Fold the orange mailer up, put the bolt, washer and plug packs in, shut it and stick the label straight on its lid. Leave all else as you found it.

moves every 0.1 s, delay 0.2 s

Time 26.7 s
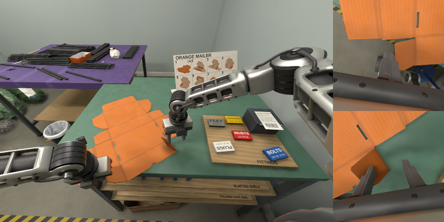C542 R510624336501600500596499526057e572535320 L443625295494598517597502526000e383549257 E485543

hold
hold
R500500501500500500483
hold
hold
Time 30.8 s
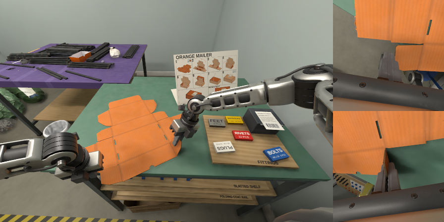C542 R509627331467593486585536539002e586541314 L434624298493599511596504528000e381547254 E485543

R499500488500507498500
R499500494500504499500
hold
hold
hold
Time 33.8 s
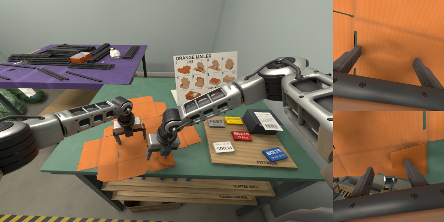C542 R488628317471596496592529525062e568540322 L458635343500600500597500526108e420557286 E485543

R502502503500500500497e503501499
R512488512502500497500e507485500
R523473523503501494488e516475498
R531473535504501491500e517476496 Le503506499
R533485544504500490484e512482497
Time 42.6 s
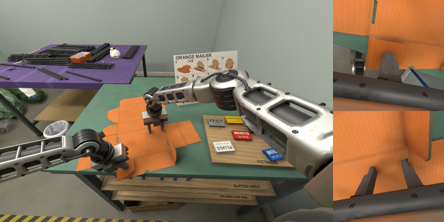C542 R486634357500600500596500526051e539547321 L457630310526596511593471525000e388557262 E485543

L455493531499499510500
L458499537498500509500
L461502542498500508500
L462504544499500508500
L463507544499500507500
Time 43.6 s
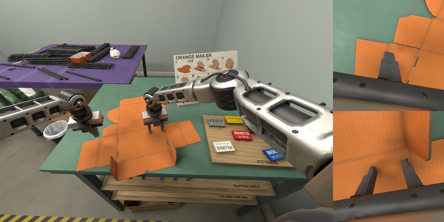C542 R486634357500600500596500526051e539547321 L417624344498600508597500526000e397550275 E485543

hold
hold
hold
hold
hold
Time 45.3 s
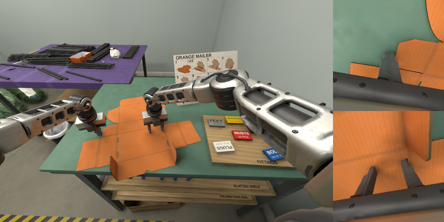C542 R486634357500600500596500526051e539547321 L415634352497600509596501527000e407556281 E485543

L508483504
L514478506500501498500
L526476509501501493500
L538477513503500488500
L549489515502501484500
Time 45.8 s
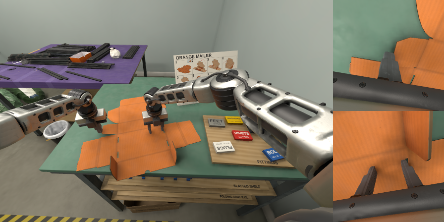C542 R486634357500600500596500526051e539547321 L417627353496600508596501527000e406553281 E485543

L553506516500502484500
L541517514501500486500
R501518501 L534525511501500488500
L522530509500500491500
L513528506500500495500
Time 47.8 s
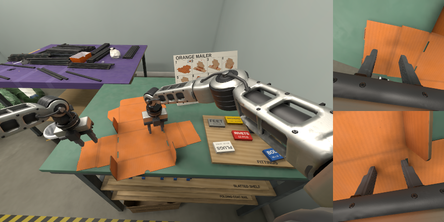C542 R486634357500600500596500526051e539548321 L414623329508600505596491527046e385549262 E485543

hold
hold
hold
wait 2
L500501503
hold
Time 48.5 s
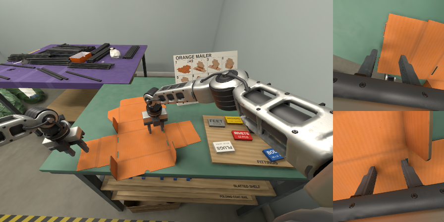C542 R486634357500600500596500526051e539547321 L407628323508600502596491526046e382550257 E485543

hold
L499504503
L500513503
L502521503
L503518503
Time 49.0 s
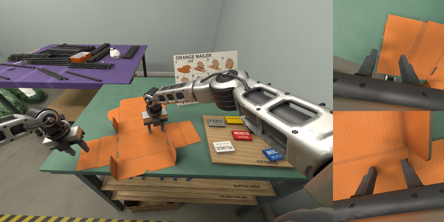C542 R486634357500600500596500526051e539548321 L407628324508600503596491526046e382550258 E485543

L504511503
L505505504
L506502504
L506497504
L506489504
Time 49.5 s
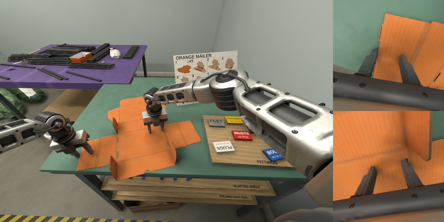C542 R486634357500600500596500526051e539548321 L409634324508600502596492526046e384553260 E485543

L510479505501500495500
L516472506502500490500
L526469509505501481500
L534470511507501472500
L541479512509501465500
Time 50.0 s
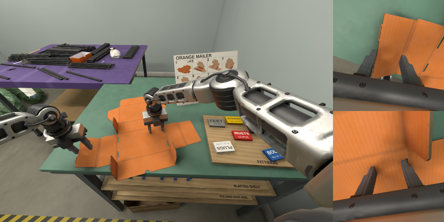C542 R486634357500600500597500526051e539548321 L412624325515599504595484526048e383550258 E485543

R501518501 L542491513509501465500
L531506511506500475500
R501518501 L514517506502500490491
L485523497495500515500
L463518492491500533464
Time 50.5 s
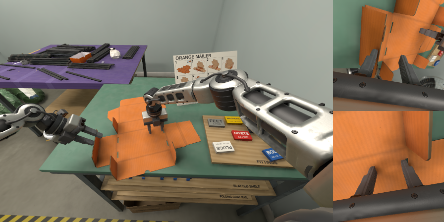C542 R486634357500600500596500526051e539548321 L428615329559579516576439521046e381555253 E485543

L468512495493500527500
L487506500497500511500
L500499503500500501500
L501493503
L508480505499500503500e500486506
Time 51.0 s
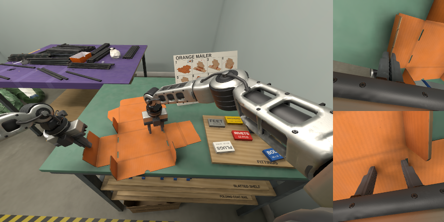C542 R486634357500600500596500526051e539548321 L418621326529595508592470525002e382551256 E485543

L517468508498500508500
L529464511497500511500
L538468513497500513500
L545478515496500513500
L545487515497500512500
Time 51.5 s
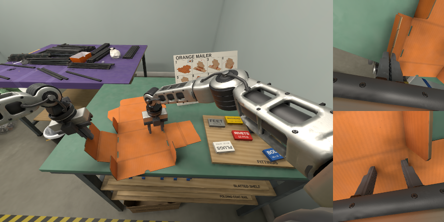C542 R486634357500600500597500526051e539547321 L426607328515599504595485526002e384544262 E485543

L526495510499500503500
L502496504502500494524
L477482497504500486500
L466466494504500484500
L474476495503500489500
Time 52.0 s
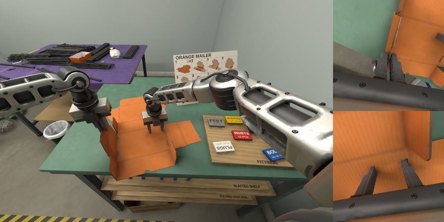C542 R486634357500600500597500526051e539547321 L438599331507600502596493526022e394539274 E485543

L490493500
hold
hold
hold
hold
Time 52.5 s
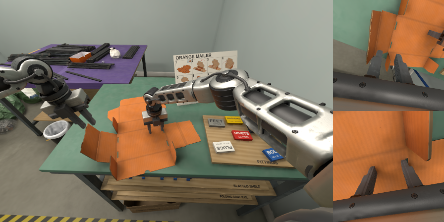C542 R486634357500600500597500526051e539547321 L429591329520598506594479525026e384537263 E485543

hold
L511510489499481500511
L522518476499463500522
L526521470500456501500
L525520472501456501500
L526522473501456499512
L527524475503456498500e506530502
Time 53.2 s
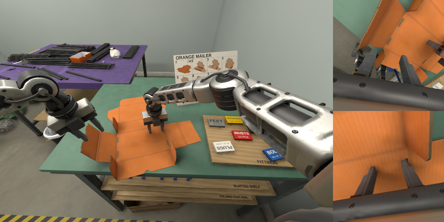C542 R486634357500600500597500526051e539547321 L437596320514598513576480562048e382539259 E485543

L527526477504455498511e513547505
L526530480506456498500e519548508
L525536483508459498505
L519547488509469499500
L511556495508480500500
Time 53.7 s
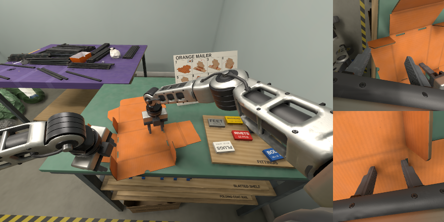C542 R486634357500600500597500526051e539547321 L451609306500596527507473596071e386556261 E485543

L502550507505490500500
L496537516
L494519518
L496503514
L498490510
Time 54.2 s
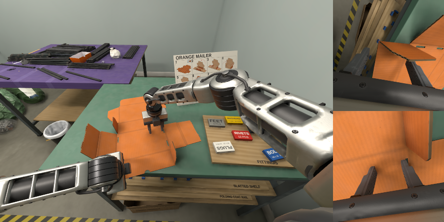C542 R486634357500600500597500526051e539547321 L456633305490593536475462589076e395572261 E485543

L498483508498500499500
L497477512494500496500
L496476518490500494503
R501518500 L494481527486500491500
L493491533482501490513
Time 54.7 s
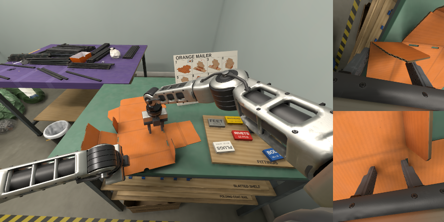C542 R486634357500600500597500525051e539547321 L455628309492595532475467591077e394568262 E485543

L495507533480501489500
L498520529481501489509
L500522520484500491500
L500516511488500495500
L500514508494500498500
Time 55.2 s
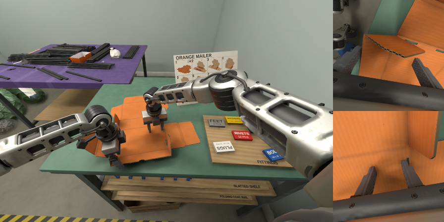C542 R486634358500600501597500525051e539548321 L452627321509600497475505597105e399564270 E485543

L501514507
L501511507502498500500
L501510507501498500509
hold
hold
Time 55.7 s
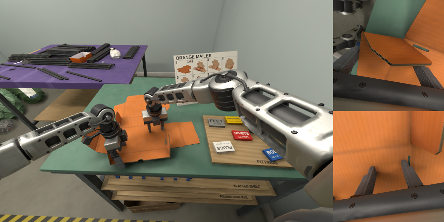C542 R486634359499600502597500525051e539548321 L453631322513598486478517596107e403566273 E485543

L501509507
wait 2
L502495509508504502500
L502481513517509506500
L500472517522506508500
L498474517523501508490
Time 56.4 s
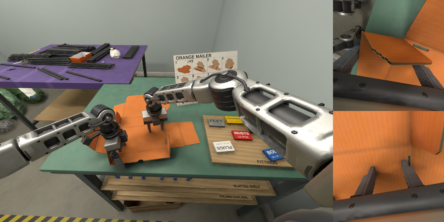C542 R486634359499600502597500525051e539548321 L453631322511599490480512597107e402565273 E485543

L497479514521499507500
L498485508517499507461
L499495502507500504500
L500503498497500500465
L500509495492500499500
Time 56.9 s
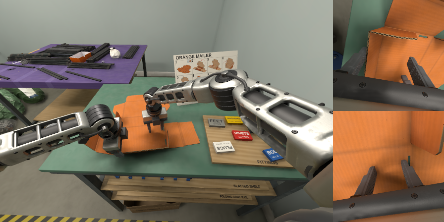C542 R486634358500600501597500525051e539547321 L453619327497596526486473595068e397560270 E485543

L500512495491500499474
L500512495492500499500
L500508498494500499488
hold
hold
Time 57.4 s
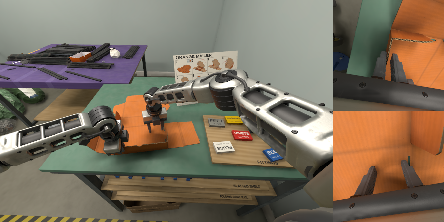C542 R486634358500600501597500525051e539547321 L453622323497599516486484598011e398561271 E485543

hold
R501507499500499500500
R500494502 L500504501
R499479503500500500500 L501503500498499500500
R500464503501504500518e509473504 L503503497497498500500
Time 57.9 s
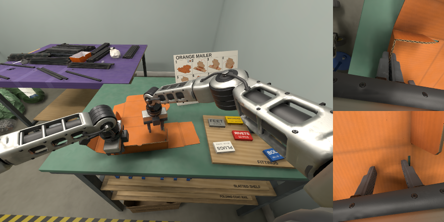C542 R486633358500600502597500525052e539547320 L453622323498599514486486598003e398561271 E485543

R506462506501522501500e513470504 L506502493495496499500
R512466511501542502524 L509502489493494499500
R513476514501551502500 L509502488492493498500
R511485516501553503512 L508502489492494498500
R508494518501552503500 L506503492493496498500
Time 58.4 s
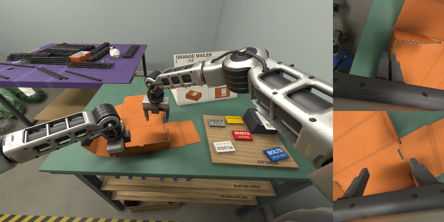C542 R489616361499600504599502483084e544535322 L456622320498600508480492598003e400561272 E485543

R506500519501551503513 L504504495495497499500
R505504519500551503500 L502506497
R505504519501548503500 L501508497
R503503512501530502500 L500508498498500499500
hold
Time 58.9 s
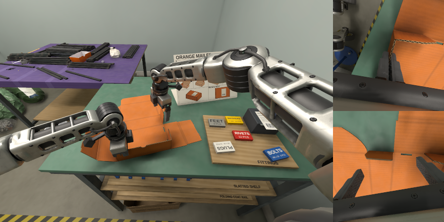C542 R493614371498600506543506410109e544535322 L458622318499600502474498597003e402562273 E485543

R499501501500501500500
R499501501
hold
hold
hold
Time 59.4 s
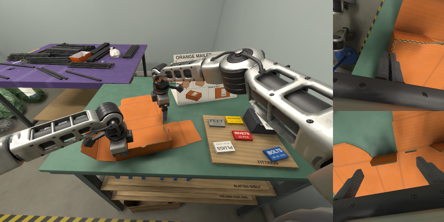C542 R493615373498600507526507404109e543536322 L458622318499600502474498597003e402562273 E485543

R500500500
R500499499
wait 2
R500501501
hold
R500508502
R500521503502501501500
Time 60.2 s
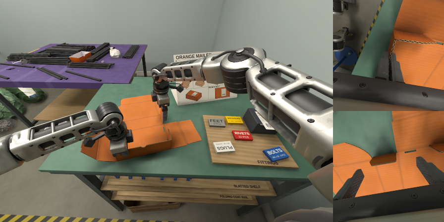C542 R493614373498600507526507404109e543535322 L458622318499600502474498597003e402562273 E485543

R500531503e494515498
R500532500502500500500
R500523496
R502511492501500500500
R503498490499500500500
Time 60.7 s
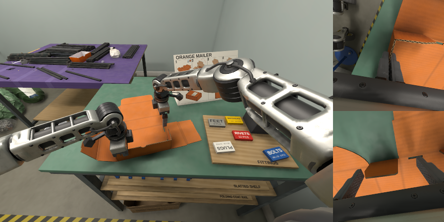C542 R494626373498599510526510404109e541541321 L458622318499600501474498597003e402562273 E485543

R503489490494500499500
R503485489489500497500
R503482488486500496500 L500508498
R503481485486500496500
R503482482487500497500
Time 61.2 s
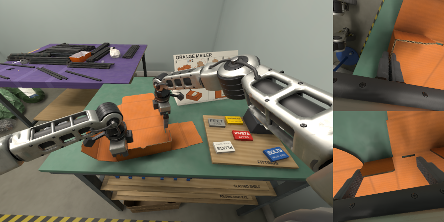C542 R495623369500600501526501403110e543540322 L458622318500600501476499597003e402562273 E485543

R505485483491500498500
R505489482
R505493481
R506496480498500499500
R506499481497500499500
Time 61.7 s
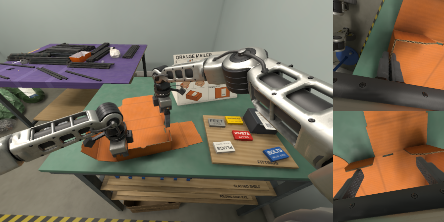C542 R497614359504599486526485405109e544536322 L458622318500600501475499597003e402562273 E485543

R505501482497500499500
R504503483499500500500
R504506484502500501500
R503507489504500501500
R500505500504500501500
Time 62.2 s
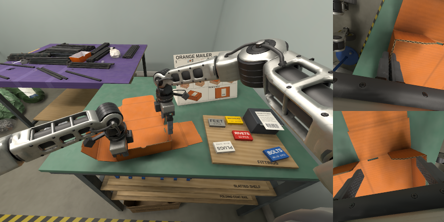C542 R500615349505598483525483405109e552532323 L458622318500600501475499597003e402562273 E485543

R498504507505500501476e499497500
R498505508507500502500e500495500
R499505505508500502468
R500505503507500502500
R500506503506500502487
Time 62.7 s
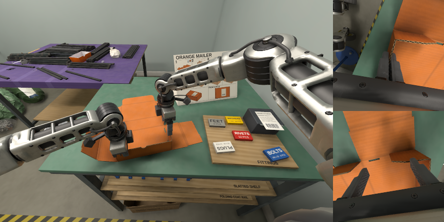C542 R500617349502600494526493404071e555530323 L458622318500600501475499597003e402562273 E485543

hold
hold
hold
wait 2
L500505500500501500513
L501505503499500500540
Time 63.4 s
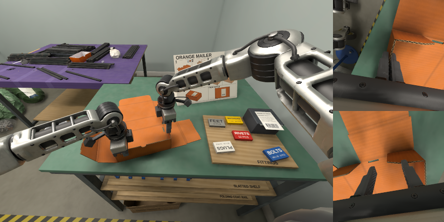C542 R500617349500600499526499403052e557528323 L458622318500600500473500596003e402563273 E485543

L508513508496500499540
L514519513494499498527
L515522511494500498500
L511519507496500499500
L506515503498500500500
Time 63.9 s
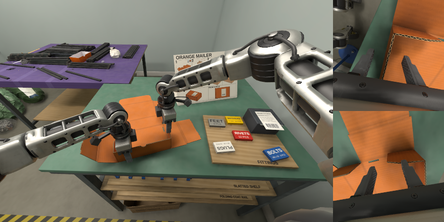C542 R500617349500600499526499403052e557528322 L462627321502600494472506596063e407565276 E485543

R500505503 L502512501499500500500
R500498502501500500500 L501511500
R499490504501499500532 L501514499
R493487523503498501500 L501515499
R488490544504498501540
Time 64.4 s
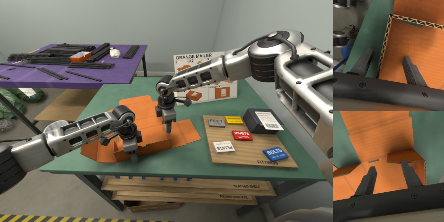C542 R500616349501600499526499403051e557528323 L465633323502600491472510595061e413567278 E485543

R486499552504499501526
R485506550504499501500
R487508543503499501500
R492506525
hold
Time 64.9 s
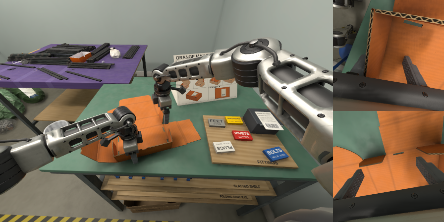C542 R494613369499600506528506404108e546533323 L465633323501600493472507596061e412567278 E485543

hold
hold
hold
hold
R500502504
R500503504
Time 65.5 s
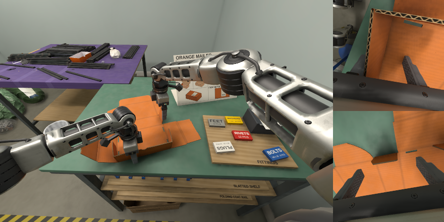C542 R493614375498600507529507405108e541537322 L465633323501600493471507596061e412567278 E485543

hold
hold
hold
R500517503501500500500 L501516499
R501532503502500501500 L501517499
